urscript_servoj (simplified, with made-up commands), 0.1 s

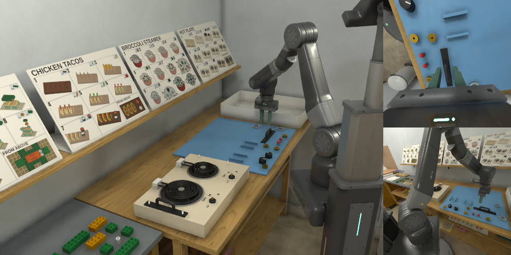R joints -26 37 89 1 54 -118, 517 157 110, -1 1 -100, 59 81 0, 29. Torso joints 454. Base. Camera -1191 588 830, 92 -3 -39, -4 -100 -3
servoj([-0.4610, 0.6435, 1.5601, 0.0120, 0.9418, -2.0584])
rq_move(189)
set_torso([0.454])
set_base([0.000, 0.000, 0.0000])

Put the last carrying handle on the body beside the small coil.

servoj([-0.4143, 0.6797, 1.5178, 0.0004, 0.9443, -2.1580])
